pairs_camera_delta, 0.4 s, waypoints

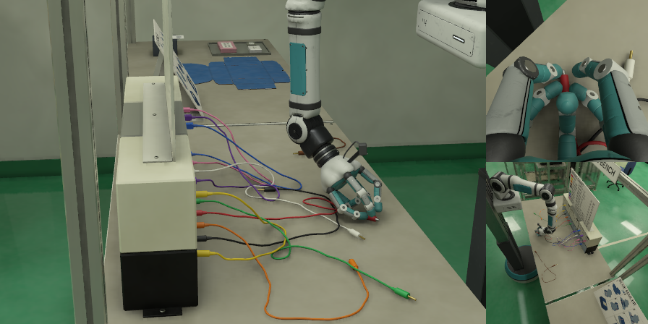R 287 117 1690, 55 80 -25, -79 60 15, 22, tips 0 -24 146, 23 -8 147, 6 10 141, 13 -17 93, -12 -7 141. Base. Camera 716, 0 -94 -35

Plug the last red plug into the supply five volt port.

position x=+0 y=+0 z=+1 rotation rx=-0.3 ry=+0.1 rz=-0.2 grip=+7 thumb thumb_x=+0 thumb_y=+0 thumb_z=+0 index index_x=-1 index_y=+0 index_z=+0 middle middle_x=+6 middle_y=+7 middle_z=+4 ring ring_x=+0 ring_y=+0 ring_z=+0 little little_x=-7 little_y=+0 little_z=+4 | base forward=+0 left=+0 turn_left=+0.0
